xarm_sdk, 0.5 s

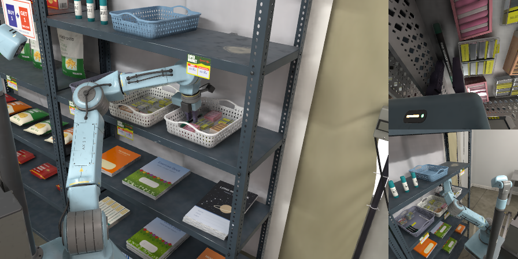R 550 101 17, 25 5 -97, 21 -98 0, 18. Base. Camera -257 -761 574, 61 65 -45, 75 -67 5
arm.set_servo_cartesian([549.8, 100.5, 17.3, 179.7, -14.9, 12.4])
arm.set_gripper_position(215)
base.move(0.0, 0.0, 0.0)

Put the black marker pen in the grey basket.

arm.set_servo_cartesian([549.4, 101.5, 17.3, 179.8, -14.9, 12.3])
arm.set_gripper_position(2)
base.move(0.0, 0.1, 0.0)
